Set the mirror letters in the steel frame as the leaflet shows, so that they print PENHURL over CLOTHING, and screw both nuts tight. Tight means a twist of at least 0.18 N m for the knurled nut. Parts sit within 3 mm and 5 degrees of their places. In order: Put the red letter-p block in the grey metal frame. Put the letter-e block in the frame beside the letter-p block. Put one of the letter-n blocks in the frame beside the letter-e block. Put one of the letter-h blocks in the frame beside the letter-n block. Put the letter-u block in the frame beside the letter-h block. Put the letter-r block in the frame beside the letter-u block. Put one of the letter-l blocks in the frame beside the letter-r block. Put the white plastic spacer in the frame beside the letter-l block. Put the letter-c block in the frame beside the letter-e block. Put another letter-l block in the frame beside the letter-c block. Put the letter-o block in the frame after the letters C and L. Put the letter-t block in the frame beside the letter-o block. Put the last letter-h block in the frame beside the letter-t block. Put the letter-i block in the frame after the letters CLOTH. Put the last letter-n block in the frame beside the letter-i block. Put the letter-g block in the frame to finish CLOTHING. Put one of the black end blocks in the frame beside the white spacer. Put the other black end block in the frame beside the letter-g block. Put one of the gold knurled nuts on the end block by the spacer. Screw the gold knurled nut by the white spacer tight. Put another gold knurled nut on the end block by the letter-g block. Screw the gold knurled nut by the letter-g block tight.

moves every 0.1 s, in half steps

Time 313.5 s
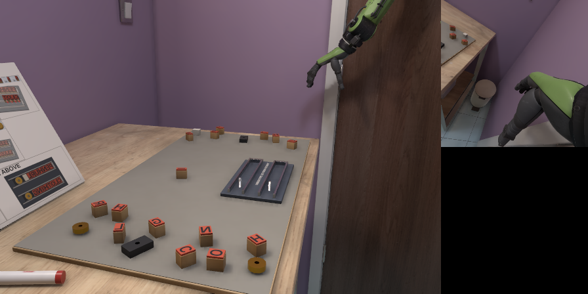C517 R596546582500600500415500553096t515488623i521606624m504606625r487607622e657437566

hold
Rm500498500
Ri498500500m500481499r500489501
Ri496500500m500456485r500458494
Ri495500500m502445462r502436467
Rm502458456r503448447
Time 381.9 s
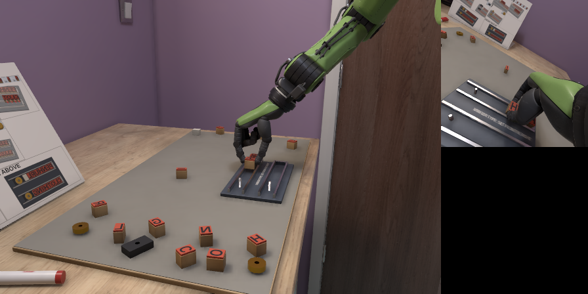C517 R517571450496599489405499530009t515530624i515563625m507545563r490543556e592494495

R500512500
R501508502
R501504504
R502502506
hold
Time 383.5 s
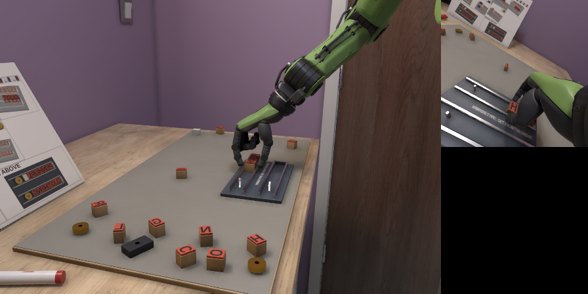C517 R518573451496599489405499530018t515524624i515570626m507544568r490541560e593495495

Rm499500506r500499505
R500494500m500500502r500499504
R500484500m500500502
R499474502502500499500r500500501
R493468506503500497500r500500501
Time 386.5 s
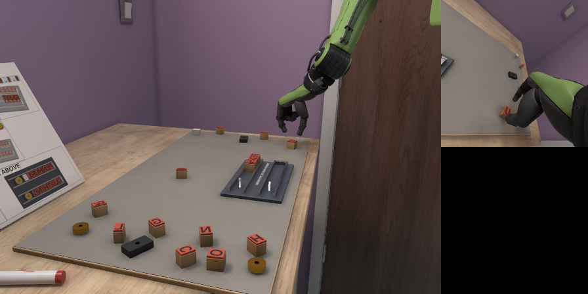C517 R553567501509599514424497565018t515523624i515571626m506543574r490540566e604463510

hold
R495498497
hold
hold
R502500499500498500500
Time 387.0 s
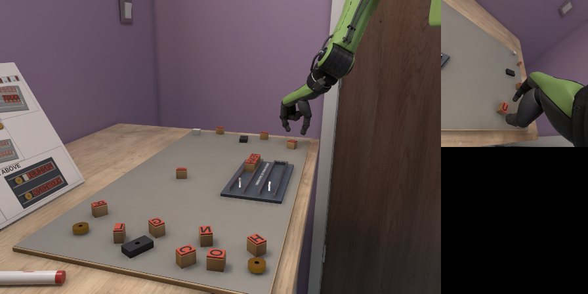C517 R554566502509599514425497566018t515523624i515571626m506543574r490540566e604462510

hold
hold
hold
R498500501
hold
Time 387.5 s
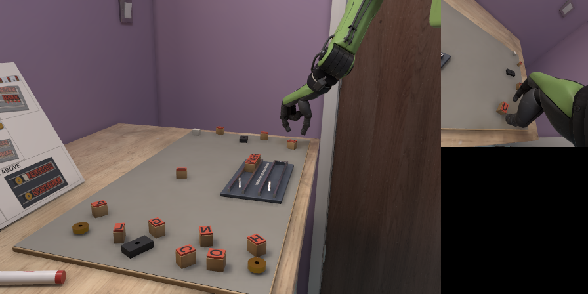C517 R554566502509599515424497565018t515523624i515571626m506543574r490540566e606464510

R500500500
R496506499494498502500
R490514501488496503500
R489522505485496506500
R494526508484498509500
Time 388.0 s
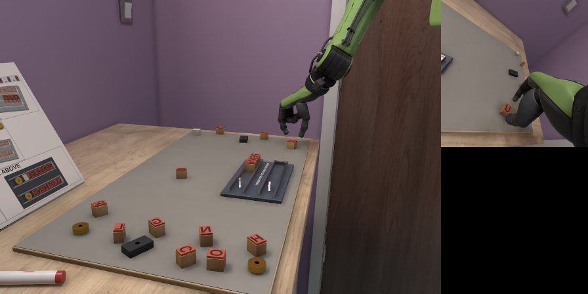C517 R552569502507599508423500564018t515523624i515571626m506543574r490540566e608465510

R500528508484498510500
R501526504488498509500t500503500i500496500
R500518500492498508500t500505500i500494500
R498512499i500494500
Rt500504500i500494500
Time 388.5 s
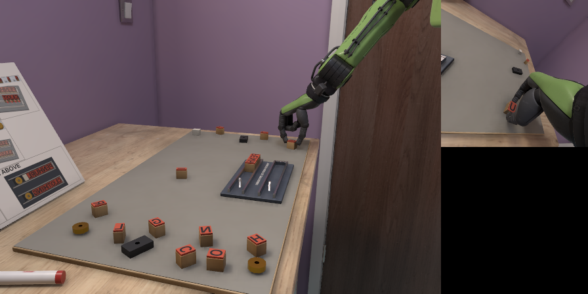C517 R552575503500600499422501562012t515527624i515566626m506543574r490540566e621474506

Rt500504500i500494500
Rt500502500i500496499
Rt501509497i502490496m500500499r500500498
Rt502517495i503483494m500500497r500500497
Rt502521493i503481493
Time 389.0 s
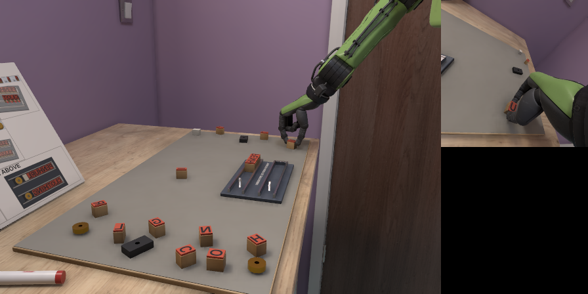C517 R552575503500600499422501562009t515528624i516562625m506543573r490540564e622475506

Rm500500497r500500497
R500496500502500499500m500500497r500500497
R500490500503500497500m500500497
R499482498507502494500m500500497r500500497
R497472495511504493500
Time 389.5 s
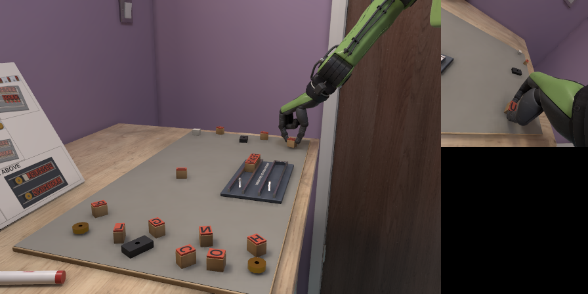C517 R552573503502600501422501563009t515529624i515562625m506543568r490540560e618472507

R494462485515504494500m500500497r500501497
R496456476517504495500
R499458459511506501500m500500497r500501498
R503466441502504506500
R508480428494504508500
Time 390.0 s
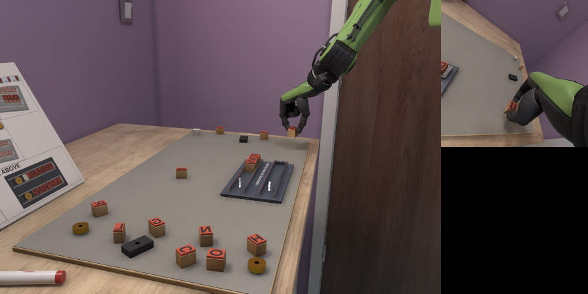C517 R551563495503599511425495566009t515529624i515562625m506543564r490541557e615470508

R510490423489504507500m500501499r500501499
R508500428486502508500
R501508442485500506500
R499510465
R498504486496498501500
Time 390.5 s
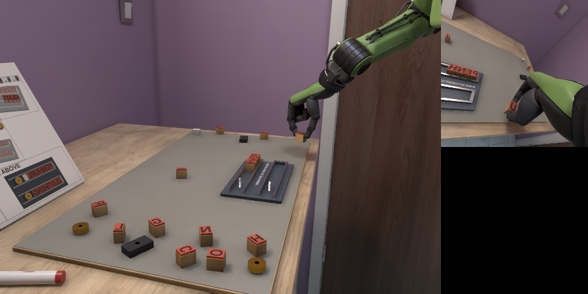C517 R553563479498600501426498568009t515529624i515562625m506544563r490542556e634491496

hold
hold
hold
R500500500
hold
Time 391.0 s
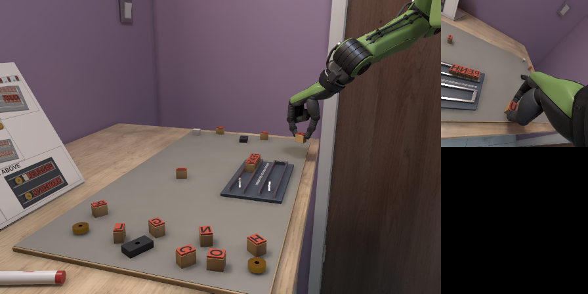C517 R553563479498600500426498567009t515529624i515562625m506544563r490542556e634490497

R502502501
hold
hold
hold
B500500503
B500500513
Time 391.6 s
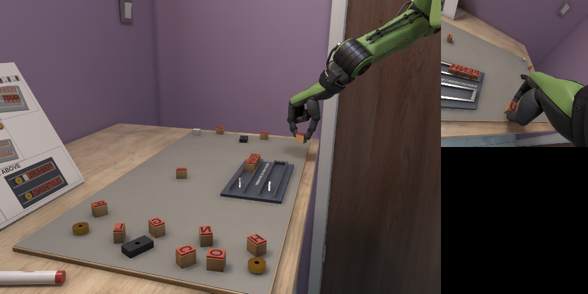C517 R553564479498600500426499567009t515529624i515562625m506544563r490542556e633490497

B500500529
R498500499 B500500546
B500500559
B500500568
B500500573
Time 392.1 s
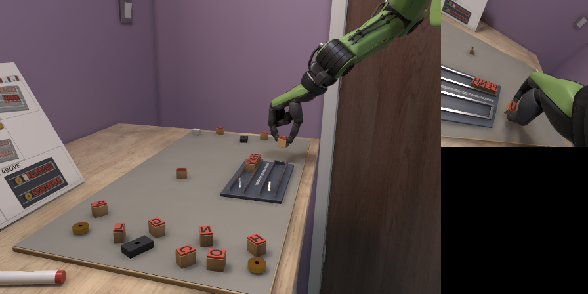C517 R537564468498600500416498554009t515529624i515562625m506544563r490542556e614490499

B500500575
B500500572
B500500566
B500500555
B500500541
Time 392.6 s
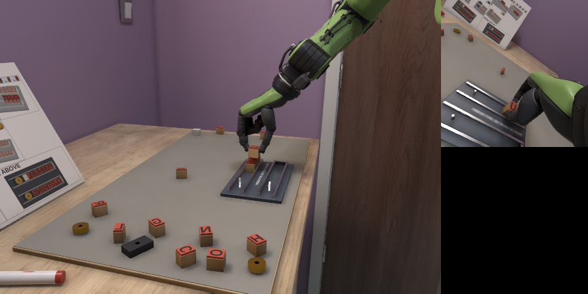C517 R518564447498600499405499532009t515529624i515562625m506544563r490542556e585490496

B500500525
hold
hold
R501498502
hold
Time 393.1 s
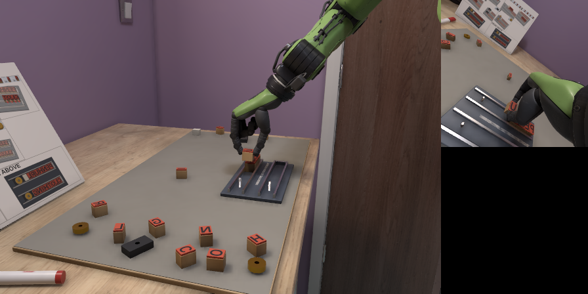C517 R516564444498600499404498527009t515529624i515562625m506544563r490542556e580490495

R500500500
hold
hold
R503516505499500498500
R505532511
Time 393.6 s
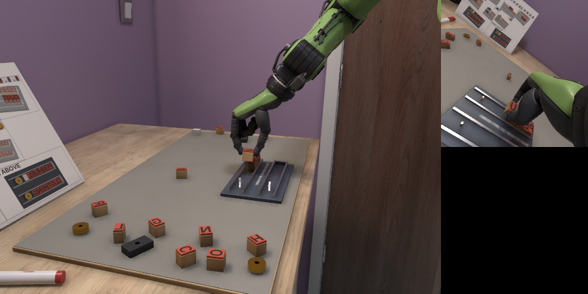C517 R516565444499600499404499527009t515529624i515562625m506544563r490542556e580490495

R503530510499502498500
R501516504
R500506500
hold
hold
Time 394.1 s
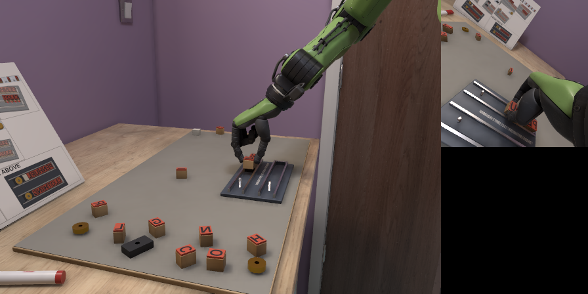C517 R516569445500600499404500528009t515529624i515562625m506544563r490542556e585494493

hold
R502500499
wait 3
R500504500502500499500
R498508501502502499500
R498512501
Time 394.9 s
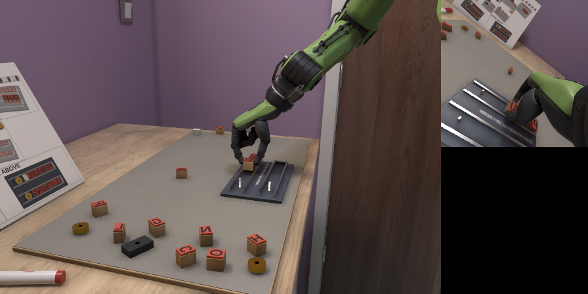C517 R516570445500600500404500529009t515529624i515562625m506544563r490542556e586497492

R498512501
R500512500
R501510502
R501508504500500500500
R501506504
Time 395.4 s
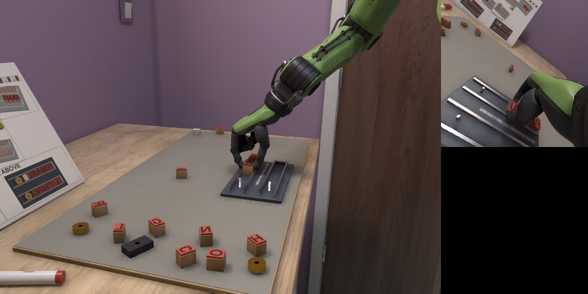C517 R516573446501600500404501529009t515529624i515562625m506544563r490542556e588500490

R501502504
R501500504500500500500
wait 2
Rt500515496i502486496r500501500
Rt500505499i501495499r500501500
Rt500499500i500501500r500499500
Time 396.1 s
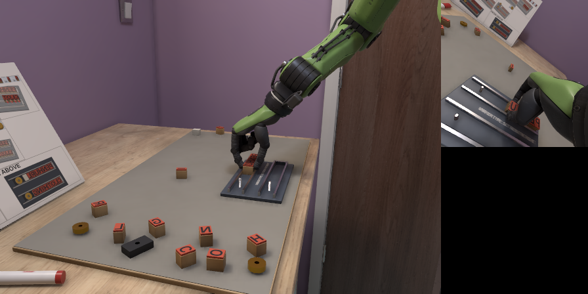C517 R516573447501600500404501529010t515529624i515563626m506544563r490543556e588499491

Rt500498500i500502500r500499500
Rt500497500i500503500
Rt500496500i500504500
Rt500496500i500505500m500500502r500499504
Rm500499507r500499505
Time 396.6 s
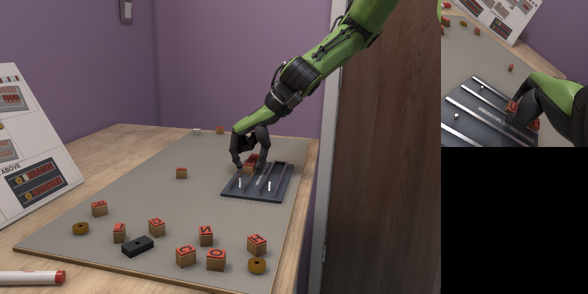C517 R516573447501600500404501529018t515524624i515569626m506544564r490541558e588499491

Rt500499500m500499509r500500507
Rr500499506
R500498500m500500504r500499505
R499486498m500500502
R497472497501502502500m500500502
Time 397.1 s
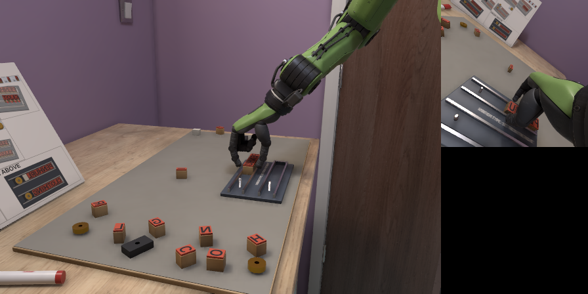C517 R516572447501600500404501529018t515523624i515571626m506543573r490540565e587497492

R490464501501512504500
R481466507502522508500
R474472511502530508500
R471478514502536508500
R471482514502540508500
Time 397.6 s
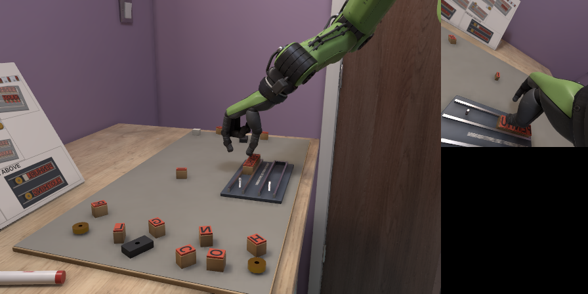C517 R511564449495600501414495551018t515523624i515571626m507543574r490540566e584499491

R471484514502540506500
R470486512499538504500
R469490515499538504500
R467492517499540502500
R467494517499540502500
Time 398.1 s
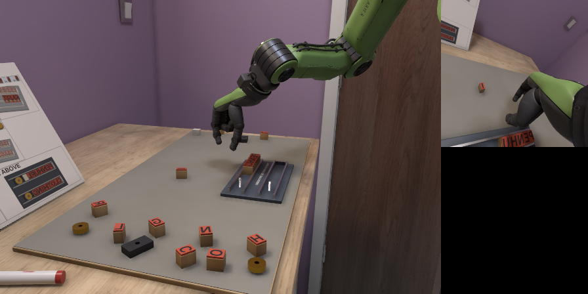C517 R503562452492600503434493575018t515523624i515571626m507543574r490540566e581514481

R465496518497540503500
R462498520497538503500
R456500522498538501500
R455502524498540501500
R451502527496540501500
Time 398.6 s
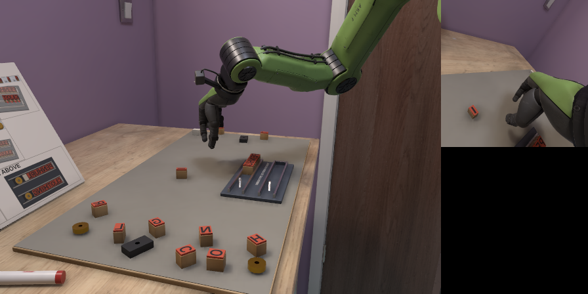C517 R492562458492600502468495595018t515523624i515571626m507543574r490540566e569523470

R450502530498540501500
R449500532498538501500
R449498532496538501500
R449496534496538501500
R449496534496540501500
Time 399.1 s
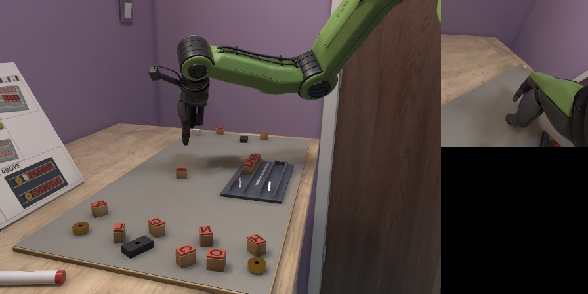C517 R478562466493600501502499600018t515523624i515571626m507543574r490540566e553525462

R453496533496540501500
R455494533496538501500
R459494532496538499500
R464494528494538500500
R469494523494538502500
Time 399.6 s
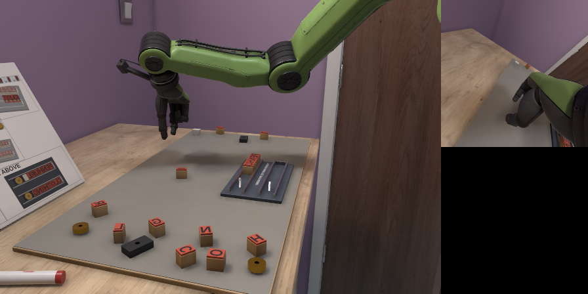C517 R467561473493600498537504593018t515523624i515571626m507543574r490540566e537520455

R472494520494538502500
R477494516494540500500
R482496511494540500500
R487500506496538499500
R492502500496538499500
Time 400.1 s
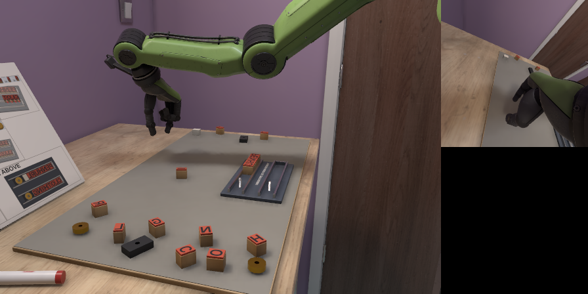C517 R462560476493600496566508574018t515523624i515571626m507543574r490540566e523511450

R497502495497538497500
R501504489499540496500
R507508486501540496500
R509510481503538495500
R513510478505538495500
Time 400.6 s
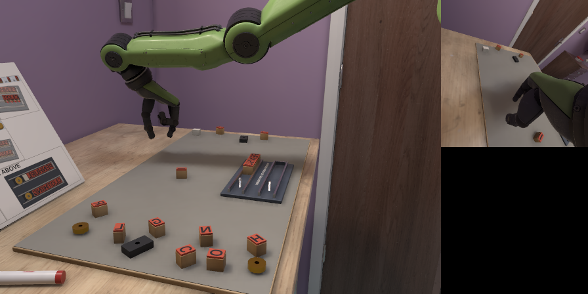C517 R463562473495600498588505547018t515523624i515571626m507543574r490540566e514503444

R518510474506538492500
R521512472508538492500
R523512471510536491500
R522508473510530491500
R519506478508522492500
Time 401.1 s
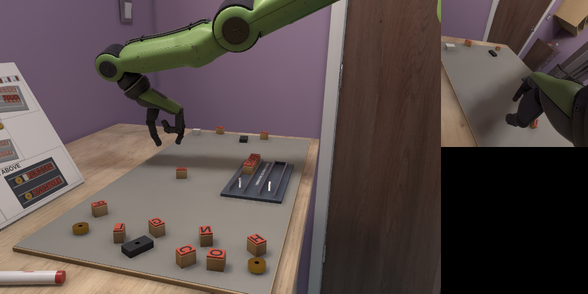C517 R469565466504600507598495518018t515523624i515571626m507543574r490540566e509498439

R511504487505512495500
hold
R500498500
hold
B500500501
B500500508
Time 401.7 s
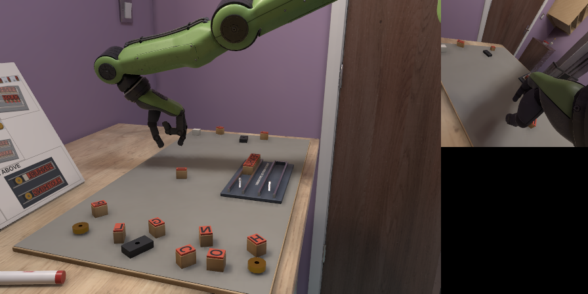C517 R470565465505600508599494515018t515523624i515571626m507543574r490540566e508497438

B500500522
B500500540
R498500494 B500500554
B500500565
B500500572
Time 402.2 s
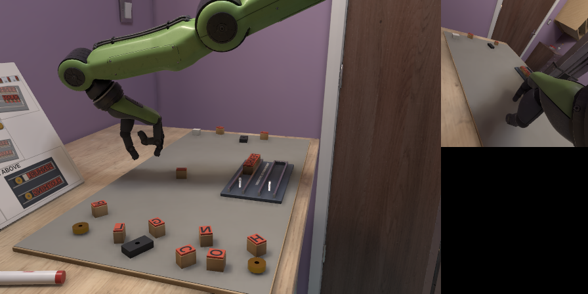C517 R459565444504600508596494529018t515523624i515571626m507543574r490540566e501497422

R499498498 B500500575
B500500573
B500500568
B500500560
B500500547
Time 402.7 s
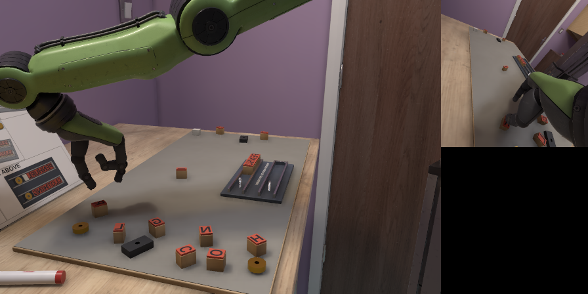C517 R447565401502600509584494553018t515523624i515571626m507543574r490540566e494497394

R501500502 B500500532
R499500504 B500500515
R500500506
hold
hold
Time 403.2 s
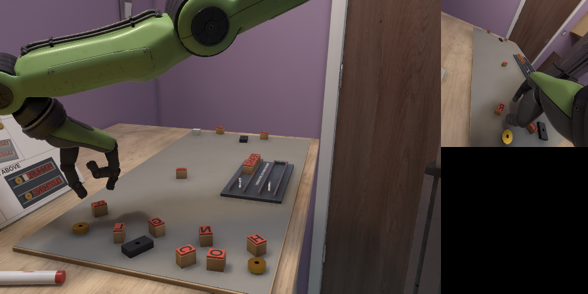C517 R447565395501600509582493557018t515523624i515571626m507543574r490540566e493497387

hold
R499500498
hold
hold
R499512513503496503500
R498522523504490507500
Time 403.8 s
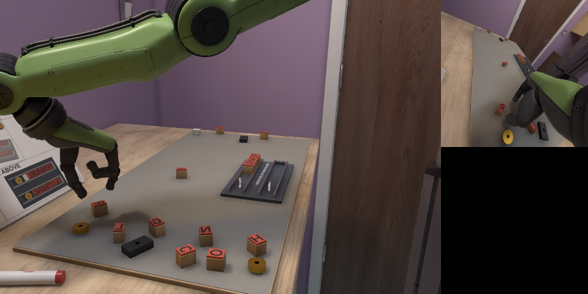C517 R446566396500600510582494557018t515523624i515571626m507543574r490540566e494498388

R498530525507490512500
R500530516509494516500
R502530508506498513500
R501526504t500504500i500495500
R500518500
